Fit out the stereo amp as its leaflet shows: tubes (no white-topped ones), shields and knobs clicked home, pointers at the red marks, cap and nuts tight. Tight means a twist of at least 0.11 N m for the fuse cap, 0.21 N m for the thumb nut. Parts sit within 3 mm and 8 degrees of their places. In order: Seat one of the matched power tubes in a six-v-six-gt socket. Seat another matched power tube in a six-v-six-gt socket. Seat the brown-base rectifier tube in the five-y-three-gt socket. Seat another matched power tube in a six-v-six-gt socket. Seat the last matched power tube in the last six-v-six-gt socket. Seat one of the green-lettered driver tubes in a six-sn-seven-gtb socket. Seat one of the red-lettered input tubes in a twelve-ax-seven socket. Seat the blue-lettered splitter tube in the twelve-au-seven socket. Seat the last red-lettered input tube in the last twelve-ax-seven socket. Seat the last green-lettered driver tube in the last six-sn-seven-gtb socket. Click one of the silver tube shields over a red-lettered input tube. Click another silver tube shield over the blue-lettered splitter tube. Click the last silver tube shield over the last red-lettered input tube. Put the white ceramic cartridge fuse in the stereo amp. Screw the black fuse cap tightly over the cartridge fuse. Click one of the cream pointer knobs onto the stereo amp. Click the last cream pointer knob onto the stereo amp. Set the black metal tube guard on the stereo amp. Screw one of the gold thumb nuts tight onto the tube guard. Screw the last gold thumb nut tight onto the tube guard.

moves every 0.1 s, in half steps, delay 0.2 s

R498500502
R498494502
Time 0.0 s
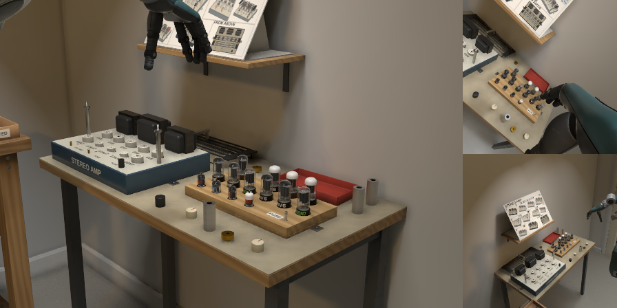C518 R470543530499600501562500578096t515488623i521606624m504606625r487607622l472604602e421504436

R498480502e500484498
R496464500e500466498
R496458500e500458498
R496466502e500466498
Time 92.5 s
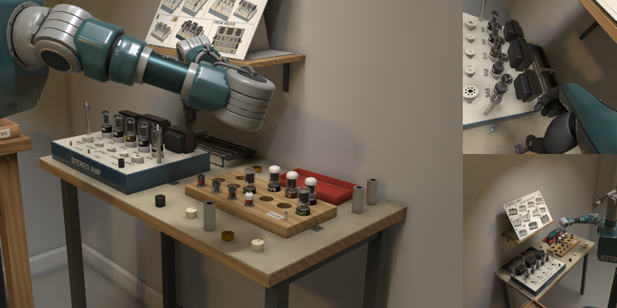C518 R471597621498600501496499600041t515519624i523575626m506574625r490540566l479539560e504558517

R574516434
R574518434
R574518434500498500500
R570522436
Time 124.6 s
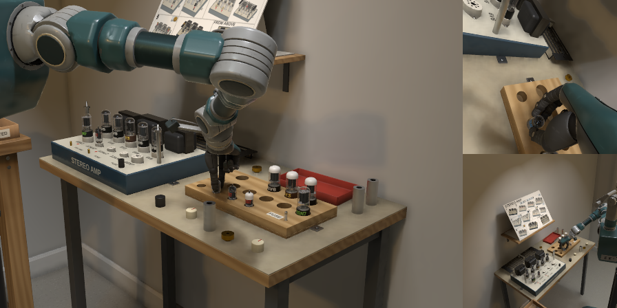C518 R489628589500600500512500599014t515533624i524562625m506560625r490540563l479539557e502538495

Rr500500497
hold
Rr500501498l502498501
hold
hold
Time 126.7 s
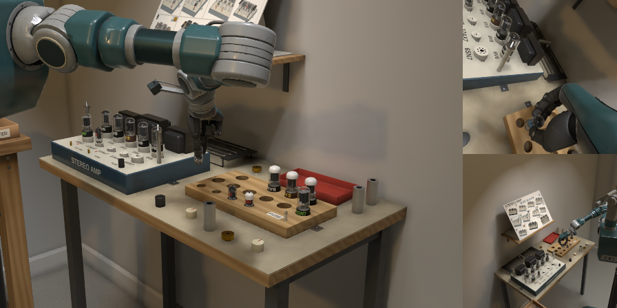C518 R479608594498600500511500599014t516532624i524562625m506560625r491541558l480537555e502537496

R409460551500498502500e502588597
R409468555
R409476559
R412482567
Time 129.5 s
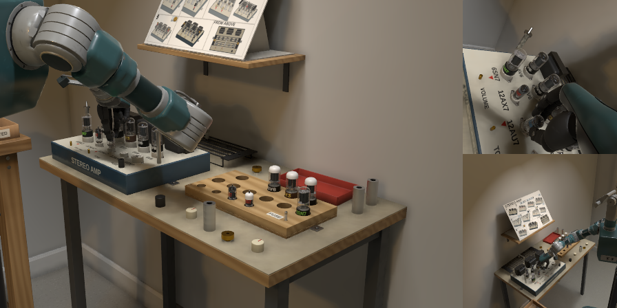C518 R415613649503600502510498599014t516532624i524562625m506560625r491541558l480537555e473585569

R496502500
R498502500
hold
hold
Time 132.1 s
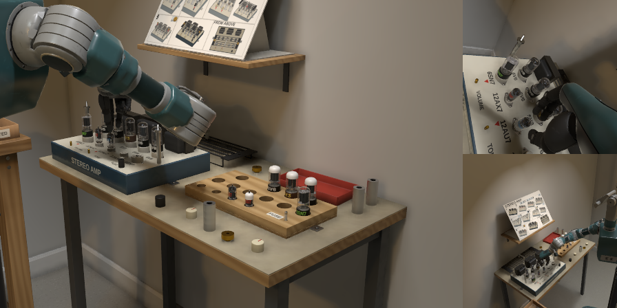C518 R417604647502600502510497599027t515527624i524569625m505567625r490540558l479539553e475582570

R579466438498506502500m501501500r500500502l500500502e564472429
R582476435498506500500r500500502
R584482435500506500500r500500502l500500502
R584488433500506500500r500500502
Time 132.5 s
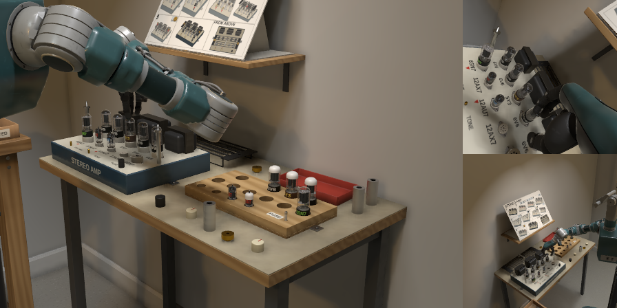C518 R431594637501600502514498599032t515524624i524570625m506570625r490540563l479539557e487577560

R582494431498506500500r500500502
R580502431498506500500
R580508431500506500500
R580514431500506500500
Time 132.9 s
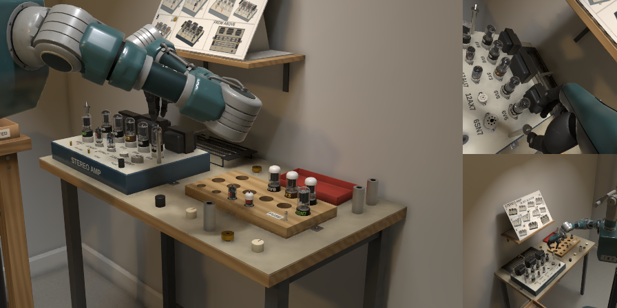C518 R453592621501600501520498598032t515523624i524570625m506570625r490540566l479539559e498570538

R578520430498506500500
R574526430498504500500
R572530428500504500500
R572532428500504500500
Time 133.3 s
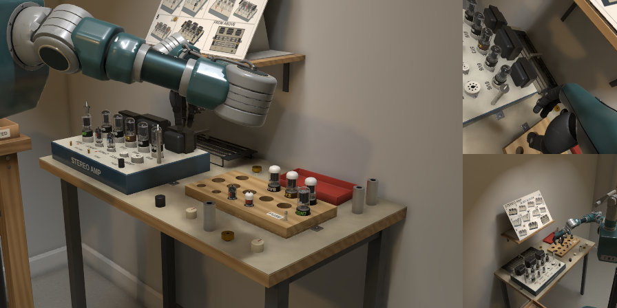C518 R471596606500600501524499597032t515523624i524570625m506570625r490540566l479539559e503555511

R570536430500504500500
R568542431500504500500
R566548433498504500500e480424472
R560550437e484452481
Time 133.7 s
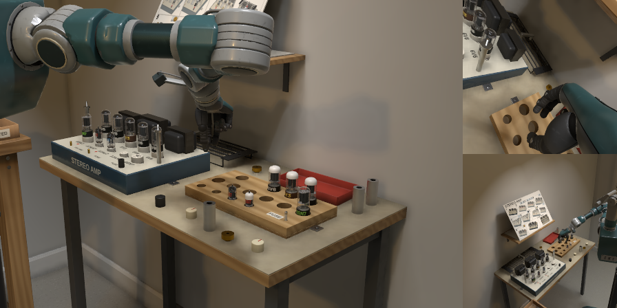C518 R487604591500600501527499596032t515523624i524570625m506570625r490540566l479539559e501530493

R544548454500502500500
R524544472
R507526489
R498508498
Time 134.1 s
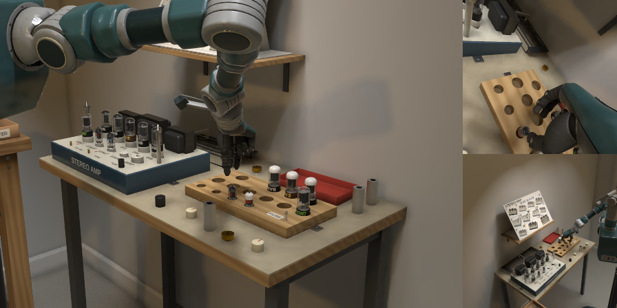C518 R498615579500600500529500596032t515523624i524570625m506570625r490540566l479539559e498519488

hold
hold
R498522500500502498500
R500546500
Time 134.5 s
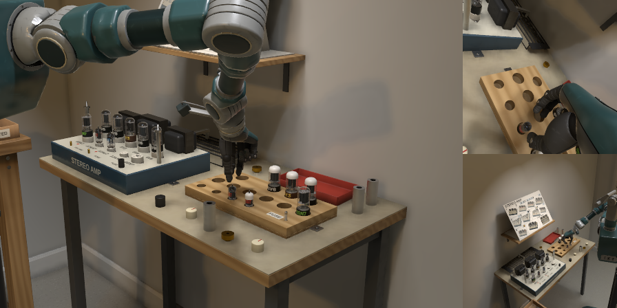C518 R499617579500600500529500596032t515523624i524570625m506570625r490540566l479539559e498520488

R500552500
R498544500
R496526500
hold
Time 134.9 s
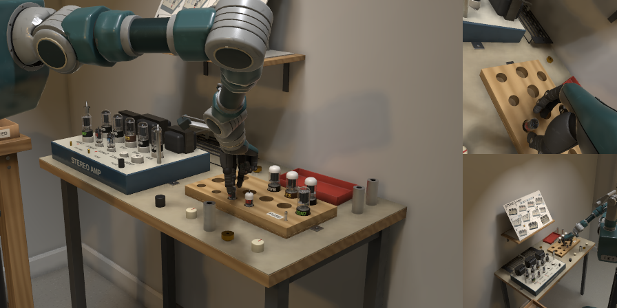C518 R499625579500600500530500595032t515523624i524570625m506570625r490540566l479539559e500526490

hold
hold
Rt500505500i500495500m500495500
hold
Rt500505500i500494500m500495500
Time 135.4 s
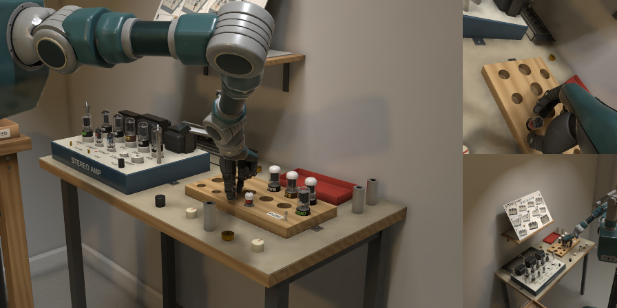C518 R499628579500600500530500595032t515524624i524570625m506570625r490540566l479539559e500528491

Rt500504500i500494500m500495500
Rt500504500i500494500m500495500
Rt500504500i500494500m500495500
Rt500499500i500498500m500495500
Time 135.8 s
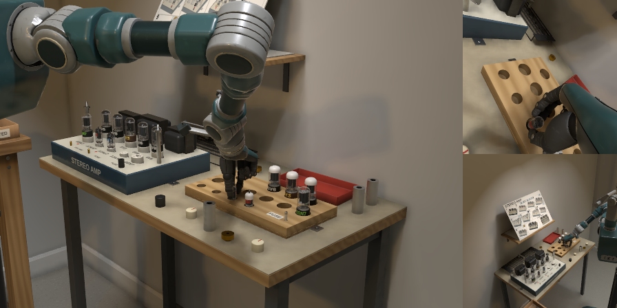C518 R499628579500600500530500595018t515530624i524562626m506563625r490540566l479539559e500528491

Rt500499500m500495500
Rt500503499i499497499m500500499
Rt501515496i498493498m500497498r500500499l500501499
Rt502523492i498489496m499493496r500500497l501500497
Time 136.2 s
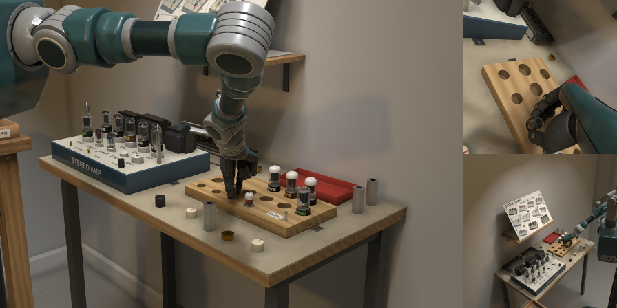C518 R499628579500600500530500595015t515529625i524560626m506558626r490540566l479539559e500528491

Rt503524492i498487496m499491496l501501497
Ri498486495m499490495r500500497
Rr500500497l500500498
Rl500500498
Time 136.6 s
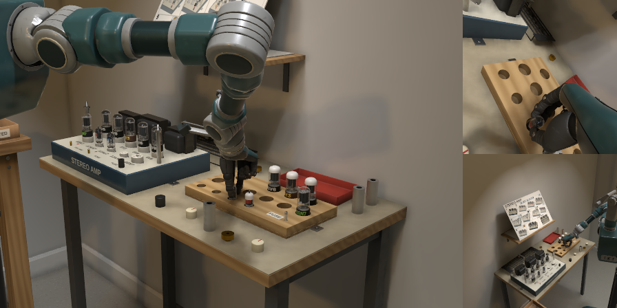C518 R499628579500600500530500595011t515533624i524559626m506559625r490540563l479539557e500528491

Rt503523492i496485494r500500497l500500498
Rr500500497l500501498
Rl501499500
hold
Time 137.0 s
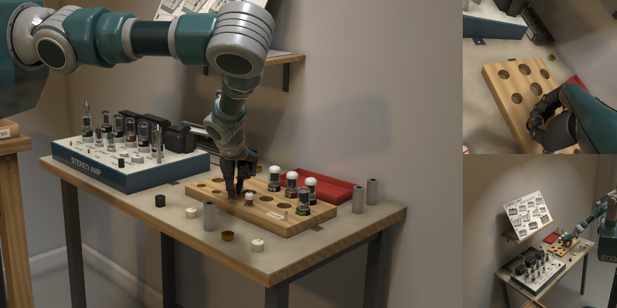C518 R499628579500600500530500595010t515533624i525559626m505558624r491540560l479540554e500528491

hold
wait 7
R496474500
R494446501
R479426512500498500500
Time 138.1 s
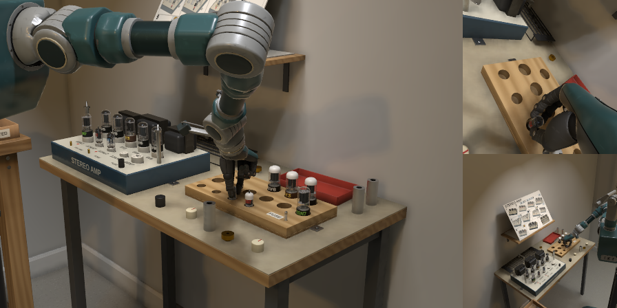C518 R499628579500600500530500595010t514533624i525559626m505558624r491540558l479539554e500528491

R458420527500494502500
R438426539502492504500
R426438548501492506500
R419448551501492506500
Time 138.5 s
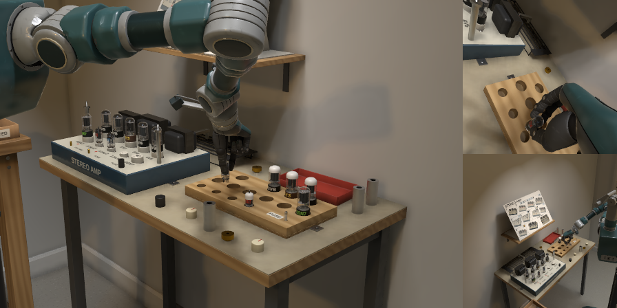C518 R494612583500600500527500596010t514533624i525559626m505558624r491540558l479539554e499521489

R417454553501490506500
R415458553502490504500
R415460555502492504500
R415464557500494504500
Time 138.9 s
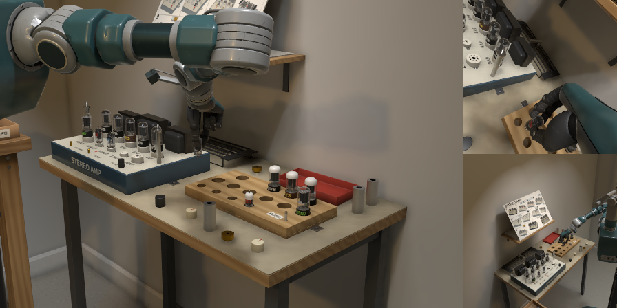C518 R476601594495600501521500598010t514533624i525559626m505558624r491540558l479539554e501530492

R413468557500494502500e506606595
R411476559500494500500
R412482563500494498500
R414494567
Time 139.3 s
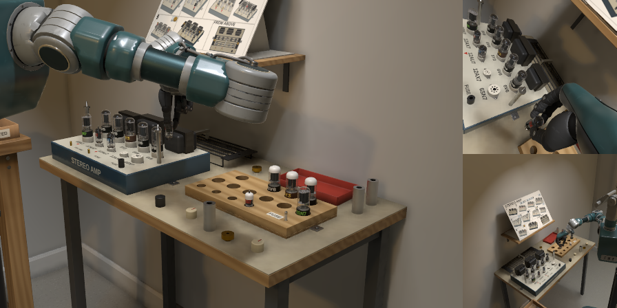C518 R458593606494600501515500599010t514533624i525559626m505558624r491540558l479539554e504553509

R418504569498498496500
R422516572499498494500
R427524576501498494500
R435538575501500494500
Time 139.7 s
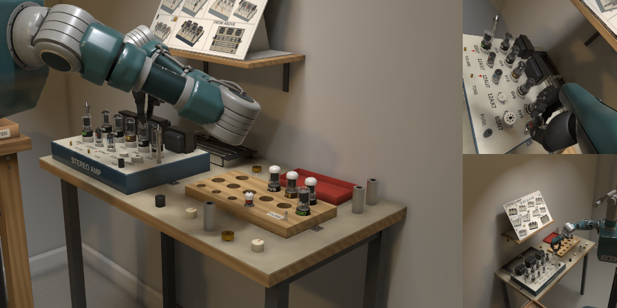C518 R440593620496600500513500599010t514533624i525559626m505558624r491540558l479539554e497571538

R444546568501500494500e452526568
R460548547500500496500e467520539
R478542526
R491528509
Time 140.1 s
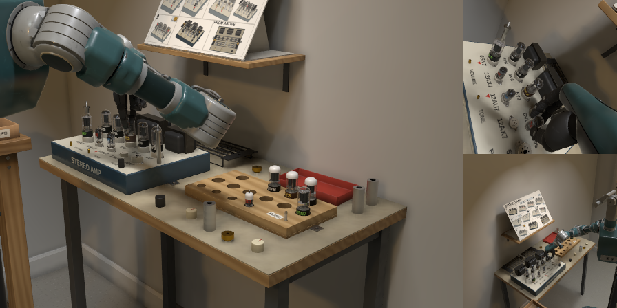C518 R427601636500600500512500599010t514533624i525559626m505558624r491540558l479539554e485579558

hold
hold
hold
R498506496504508502500
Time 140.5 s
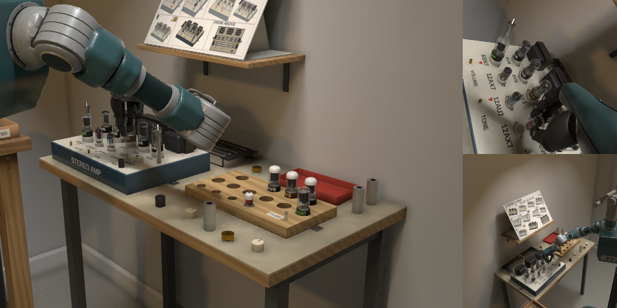C518 R426606638501600500512500599010t514533624i525559626m505558624r491540558l479539554e483582560

R499514494506514504500
R497518494508516505500
R496520496508516505500
R496520496
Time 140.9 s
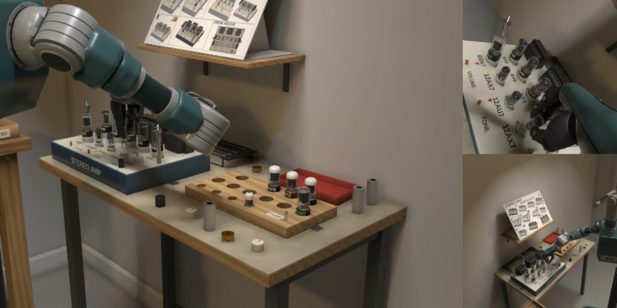C518 R426608637498600503519498598010t514533624i525559626m505558624r491540558l479539554e482584558

R498518498
R498512500
R498508500
R498506500
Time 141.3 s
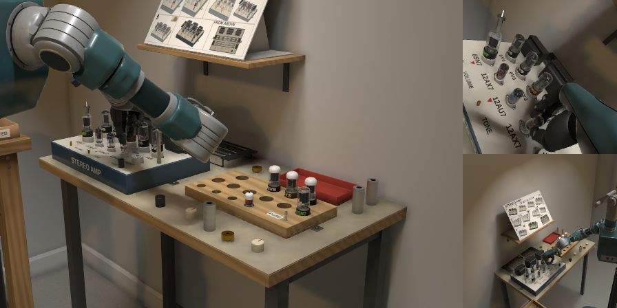C518 R425612637496600506524495597010t514533624i525559626m505558624r491540558l479539554e481587555

hold
R496502498
hold
R496502498
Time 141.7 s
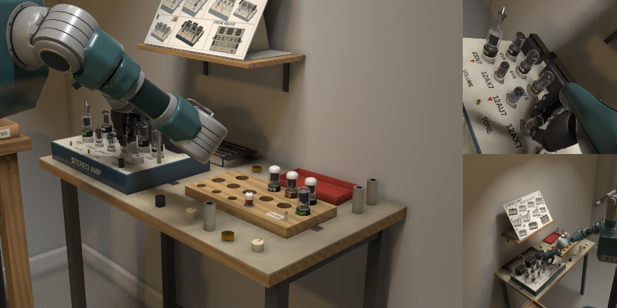C518 R426613637497600506524495597010t514533624i525559626m505558624r491540558l479539554e481587555

hold
R498502500
hold
hold
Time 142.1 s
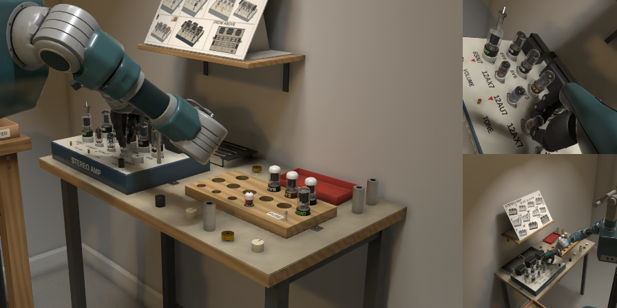C518 R425613637496600506524495597010t514533624i525559626m505558624r491540558l479539554e481587554

hold
R498502498t502509498i498493498m501498499r499500507l500501505
R498506498t503519494i497489496m501493497r499501504l500501503
R498508498t504528489i496485494m500489495r499502500l500501499
R498512498t504529488i496483493r500500497
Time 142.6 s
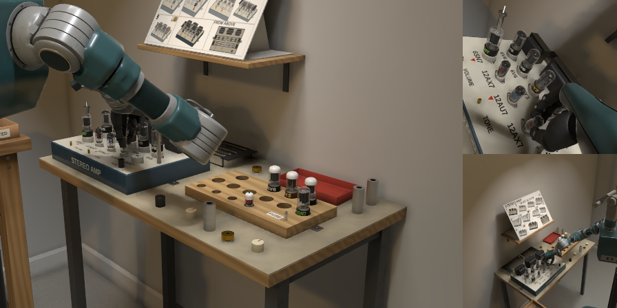C518 R425614637496600506524495597011t514533624i525559626m506558625r490540562l479539557e481587554

R496516498t505531486i495482492m499486493r500500497
R498520498t505533485i495481492m500485493r500501497l500501498
R498520498m500485492r500501497l500501498
R498520498t506532485i496480492l500501498
